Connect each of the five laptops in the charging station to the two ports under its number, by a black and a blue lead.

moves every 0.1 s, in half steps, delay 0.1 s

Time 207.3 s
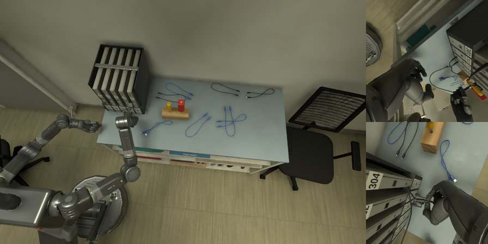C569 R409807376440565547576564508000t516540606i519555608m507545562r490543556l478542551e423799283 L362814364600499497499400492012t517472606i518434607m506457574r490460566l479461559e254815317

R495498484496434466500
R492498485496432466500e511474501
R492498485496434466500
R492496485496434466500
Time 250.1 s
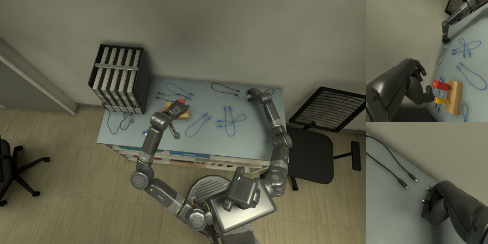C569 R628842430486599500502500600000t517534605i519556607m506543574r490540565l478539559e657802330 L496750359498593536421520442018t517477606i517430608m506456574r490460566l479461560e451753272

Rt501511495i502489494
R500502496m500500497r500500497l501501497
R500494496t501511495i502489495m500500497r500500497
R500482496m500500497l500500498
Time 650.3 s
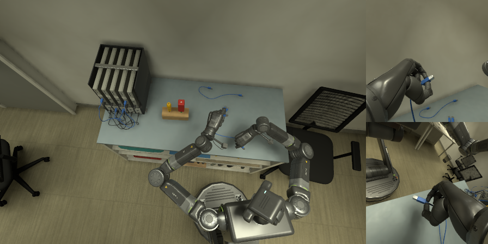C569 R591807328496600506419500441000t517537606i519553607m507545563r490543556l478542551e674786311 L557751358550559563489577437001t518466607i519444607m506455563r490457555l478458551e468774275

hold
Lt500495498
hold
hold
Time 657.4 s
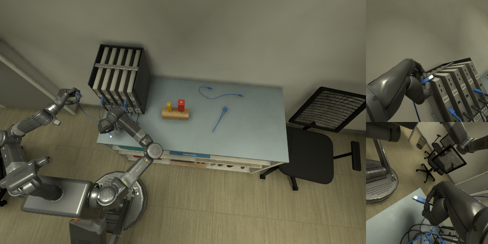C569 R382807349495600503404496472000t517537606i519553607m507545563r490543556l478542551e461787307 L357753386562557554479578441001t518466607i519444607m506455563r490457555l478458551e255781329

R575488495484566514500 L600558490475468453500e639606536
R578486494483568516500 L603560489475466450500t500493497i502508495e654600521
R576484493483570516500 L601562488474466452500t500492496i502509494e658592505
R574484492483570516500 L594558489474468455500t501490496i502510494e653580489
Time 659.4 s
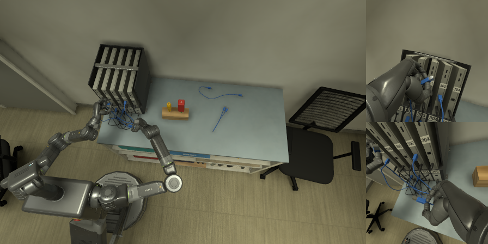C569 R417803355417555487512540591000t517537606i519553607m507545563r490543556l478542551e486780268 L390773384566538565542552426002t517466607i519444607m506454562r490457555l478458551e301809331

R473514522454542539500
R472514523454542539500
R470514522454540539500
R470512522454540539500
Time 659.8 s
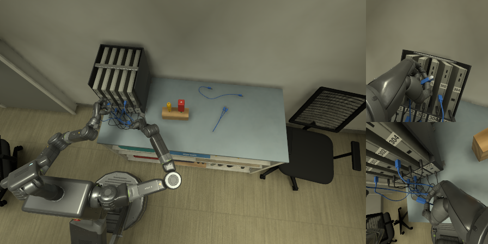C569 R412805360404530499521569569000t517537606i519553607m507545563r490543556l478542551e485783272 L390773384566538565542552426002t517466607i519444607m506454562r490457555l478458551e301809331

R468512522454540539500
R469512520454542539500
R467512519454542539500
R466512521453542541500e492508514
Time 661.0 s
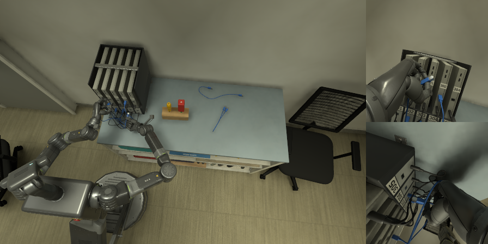C569 R400824380415490552490599503000t517538605i519553607m507545563r490543556l478542551e476796284 L390773384566538565542552426002t517466607i519444607m506454562r490457555l478458551e301809331

R500508513
hold
hold
hold
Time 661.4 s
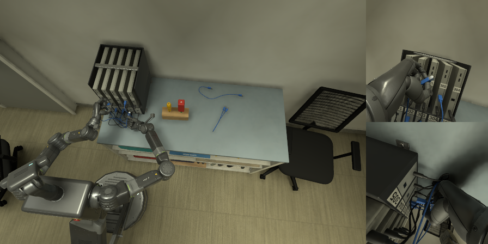C569 R400825382415490552490599503000t517538605i519553607m507545563r490543556l478542551e475797285 L390773384566538565542552426002t517466607i519444607m506454562r490457555l478458551e301809331

hold
hold
L496498500498500499500
hold
L496498500
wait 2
R497498505493502501500
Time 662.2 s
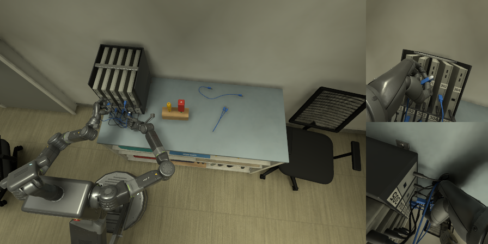C569 R400825382415490552490599503000t517538605i519553607m507545563r490543556l478542551e475797285 L390773384566539564543551425002t517466607i519444607m506454562r490457555l478458551e301809331

R497498510487504502500
R497498514487504502500
R499498515
R499498515497502501500
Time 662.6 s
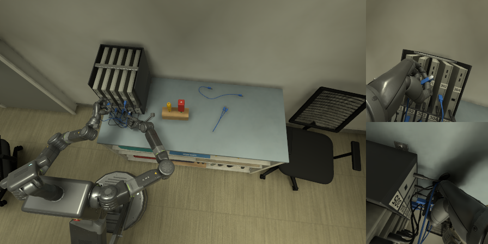C569 R400825384416492554489599496000t517538605i519553607m507545563r490543556l478542551e474796287 L390773384566539564543551425002t517466607i519444607m506454562r490457555l478458551e301809331

R500496513
R499496511
R500494509
R504494509
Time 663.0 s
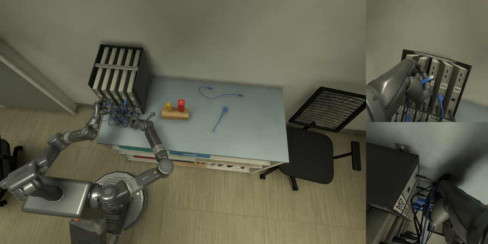C569 R400826386417493555488599495000t516538605i519553607m507545563r490543556l478542551e473797289 L390773384566539564543551425002t517466607i519444607m506454562r490457555l478458551e301809331

R507492508
R511490508
R516490508
R517488511
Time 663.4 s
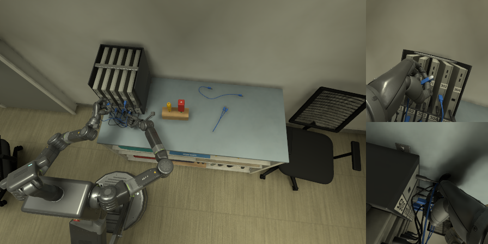C569 R400826386417493555488599494000t516538605i519553607m507545563r490543556l478542551e473797288 L389773384566539564543551425002t517466607i519444607m506454562r490457555l478458551e301809331

R517488516
R516488517
hold
hold
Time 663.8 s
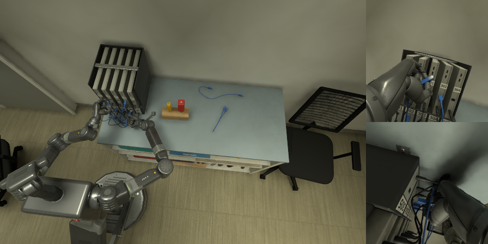C569 R401825385416493554488599494000t516539605i519554607m507545563r490543556l478542551e473797288 L389772384566538564543551425002t517466607i519444607m506454562r490457555l478458551e301809331

hold
hold
hold
R503494506
R499498497
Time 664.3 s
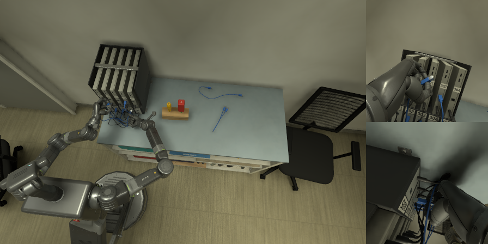C569 R402825386417493555488599494000t515539605i519554607m507545563r490543556l478542551e473796288 L390773384566538564543551425002t517466607i519444607m506454562r490457555l478458551e301809331

R498498492
R496498486e508494493
R496496482e509492491
R497496480
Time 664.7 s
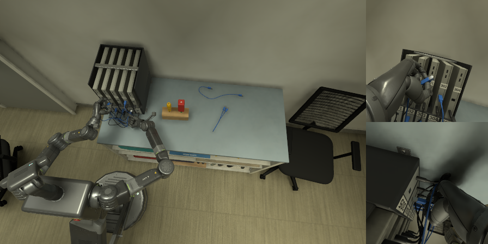C569 R402825385417493555488599495000t516538605i519553607m507545563r490543556l478542551e475796287 L390773384566539564543551425002t517466607i519444607m506454562r490457555l478458551e301809331

R497496485
hold
hold
hold
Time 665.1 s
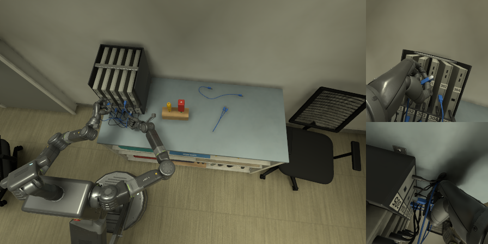C569 R402825383417493555488599496000t516538605i519553607m507545563r490543556l478542551e475795285 L390773384566539564543551425002t517466607i519444607m506454562r490457555l478458551e301809331

hold
hold
R496496498
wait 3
R493498501501500498500
R488498505500500496500
R485498508499500493500
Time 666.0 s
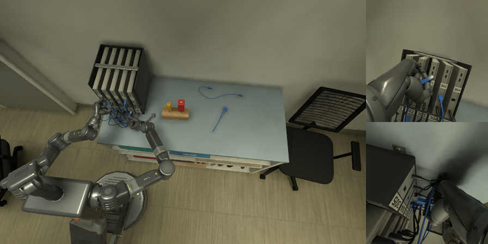C569 R401825383417493555489599496000t516538605i519553607m507545563r490543556l478542551e475795286 L390773384566539564543551425002t517466607i519444607m506454562r490457555l478458551e301809331

R486498509498500492500
hold
R496498500
hold
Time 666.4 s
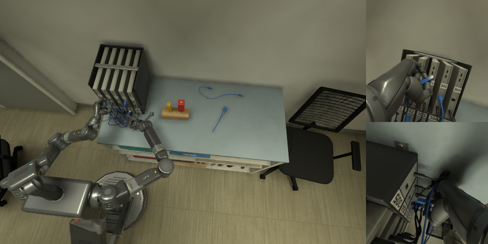C569 R399826384416497555493600494000t516538605i519553607m507545563r490543556l478542551e474794288 L390773384566539564543551425002t517466607i519444607m506454562r490457555l478458551e301809331

R496496498501500498500
hold
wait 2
R500498500499500497500
R501500503498500495500
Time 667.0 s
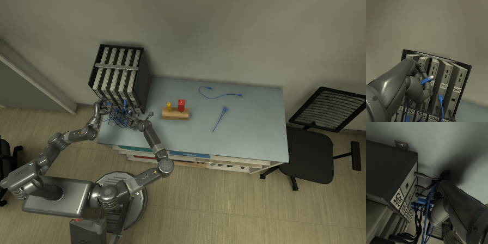C569 R399826384416497555493600495000t516538605i519553607m507545563r490543556l478542551e474794289 L390773384566539564543551425002t517466607i519444607m506454562r490457555l478458551e301809331

R501500507
R499498506500500496500
R499498506
R499496506
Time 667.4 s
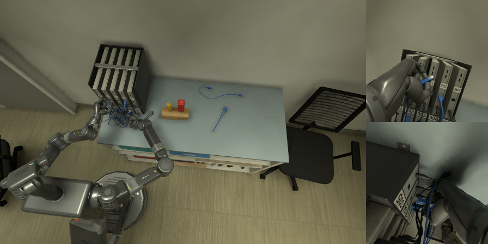C569 R399826386416500555496600494000t516538605i519553607m507545563r490543556l478542551e473793290 L390773384566539564543551425002t517466607i519444607m506454562r490457555l478458551e301809331

R498498508
R501496507
R503494506
R507492504
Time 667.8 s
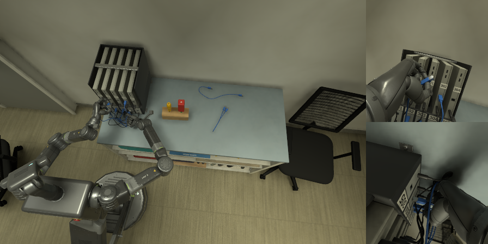C569 R400826387416501555497600494000t516538605i519553607m507545563r490543556l478542551e473793291 L390773384566539564543551425002t517466607i519444607m506454562r490457555l478458551e301809331

R510490503
R514488503 L498498499
R516488504
R519488508
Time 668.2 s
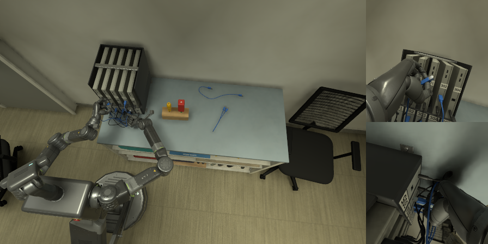C569 R401825387416500554496600493000t516538605i519554607m507545563r490543556l478542551e473793290 L389773384566539564543551425002t517466607i519444607m506454562r490457555l478458551e301809331

R518488509
R515488510503502499500
hold
hold
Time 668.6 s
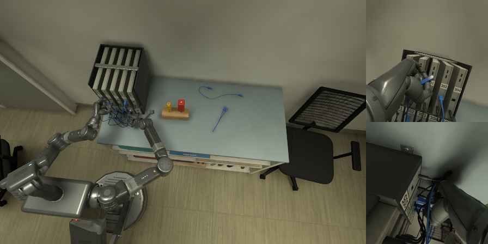C569 R401825386416500554496600493000t516539605i519554607m507545563r490543556l478542551e473794290 L389773384566538564543551425002t517466607i519444607m506454562r490457555l478458551e301809331

hold
R518490512
R522486514
R528486515
R530486516
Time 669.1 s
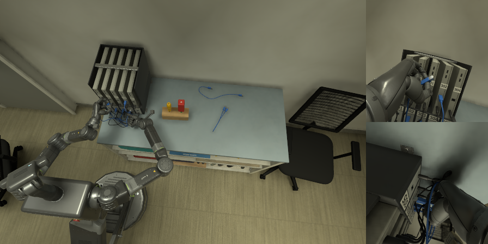C569 R401825386416500554496600493000t516539605i519554608m507545563r490543556l478542551e473793290 L389773384566538564543551425002t517466607i519444607m506454562r490457555l478458551e301809331

hold
R523490521
hold
hold
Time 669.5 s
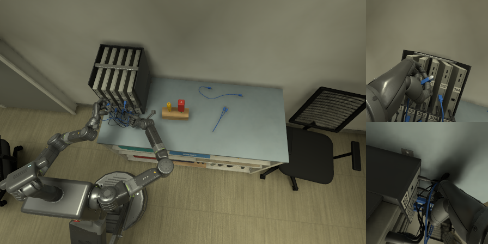C569 R404824385416501554496600493000t517539605i519555608m507545563r490543556l478542551e474793289 L390772383566538564543551425002t517466607i519444607m506454562r490457555l478458551e301809331

hold
hold
R503494511
R498496499
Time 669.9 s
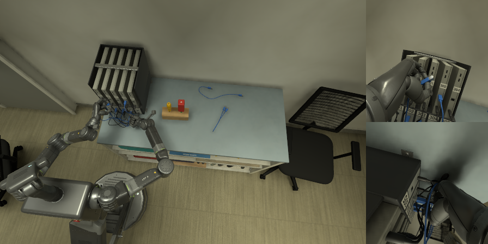C569 R404824385416501554496600493000t517539605i519555607m507545563r490543556l478542551e474793289 L390772383566538564543551425002t517466607i519444607m506454562r490457555l478458551e301809331

R496498491
R496500486
R495498479t502508496i502490495
R494496477t502507497i502491496
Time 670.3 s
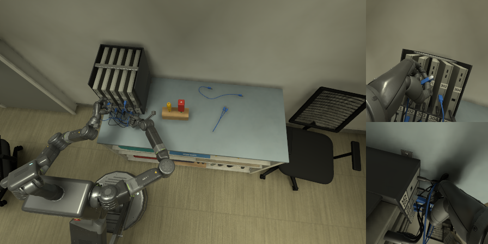C569 R404824384417500555496600494000t517538605i519554607m507545563r490543556l478542551e476793287 L390773385566539564543551425002t517466607i519444607m506454562r490457555l478458551e301809331

hold
hold
Rt501508496
hold
